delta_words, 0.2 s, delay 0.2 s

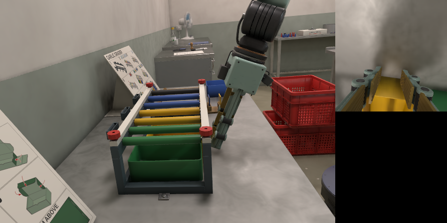R 117 336 718, -36 93 5, -11 1 -99, 45. Base. Camera 372, -3 32 95, 100 9 0

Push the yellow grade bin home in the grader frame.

R left 21 away 2 tipleft 1 B500500500
